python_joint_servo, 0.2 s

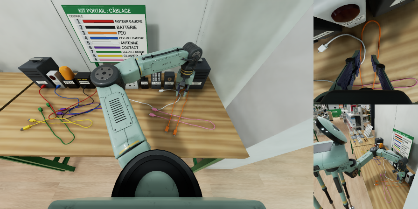R joints -34 100 83 102 -100 -94 -48, 703 -152 53, 2 0 -100, -36 -93 0, 30. Torso joints 581. Base. Head 0 50. Camera 233 0 506, 64 0 -77, 0 -100 0
arm.servo_j([-0.602, 1.744, 1.456, 1.789, -1.751, -1.634, -0.831])
arm.gripper.move(0.030)
torso.move(0.581)
base.move(0.000, 0.000, 0.000)
head.move(0.001, 0.878)

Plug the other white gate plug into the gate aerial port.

arm.servo_j([-0.602, 1.722, 1.475, 1.792, -1.733, -1.624, -0.821])
arm.gripper.move(0.015)
